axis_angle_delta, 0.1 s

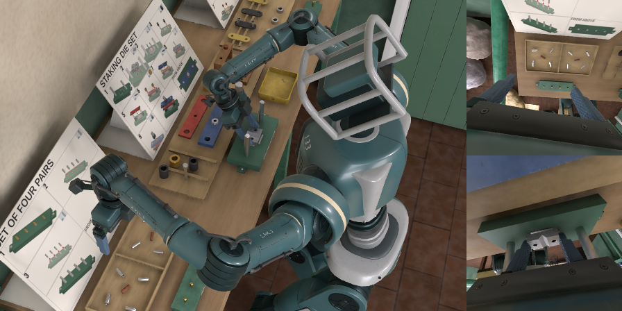R 363 -155 46, -54 -9 -84, 16 -99 1, 56. L 411 436 282, 0 0 -100, 0 -100 0, 110. Base. Camera -191 1102 1608, 28 -57 -77, -89 -46 2

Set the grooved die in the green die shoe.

right position: 0.0 0.0 -0.1; gripper: 7.0
left position: 0.0 0.0 0.0
base: 0.0 0.0 0.0
